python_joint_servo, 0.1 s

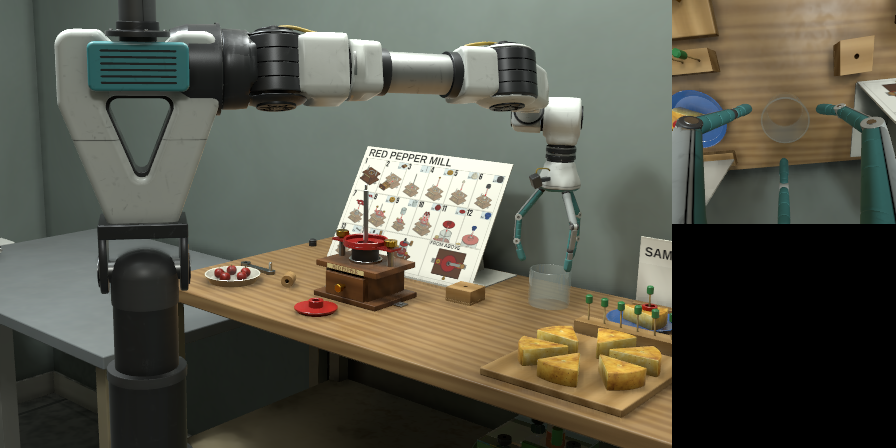R joints 74 89 -91 65 97 -74 -26, 326 -830 98, 0 0 -100, 100 1 0, 111, tips 0 -62 200, 53 31 200, -53 31 200. Torso joints 509. Base. Camera -1366 -18 566, 96 -20 -21, -20 -98 1
arm.servo_j([1.287, 1.559, -1.587, 1.133, 1.698, -1.292, -0.458])
arm.gripper.move(0.111)
arm.move_thumb(0.000, -0.062, 0.200)
arm.move_index(0.053, 0.031, 0.200)
arm.move_middle(-0.053, 0.031, 0.200)
torso.move(0.509)
base.move(0.000, 0.000, 0.000)

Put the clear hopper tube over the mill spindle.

arm.servo_j([1.275, 1.556, -1.595, 1.137, 1.705, -1.274, -0.454])
arm.gripper.move(0.106)
arm.move_thumb(0.000, -0.058, 0.200)
arm.move_index(0.050, 0.029, 0.200)
arm.move_middle(-0.049, 0.029, 0.200)
